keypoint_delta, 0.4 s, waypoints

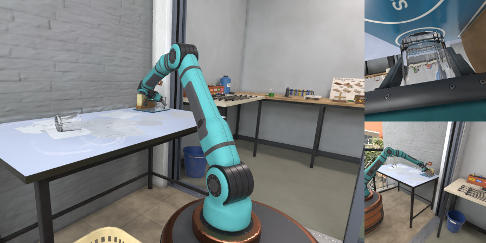R -156 220 1680, 44 58 68, -84 1 54, 78. Base. Camera 1015, 1 20 98, 100 -4 0

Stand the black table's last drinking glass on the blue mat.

R500504500515500490486500509 B500500500
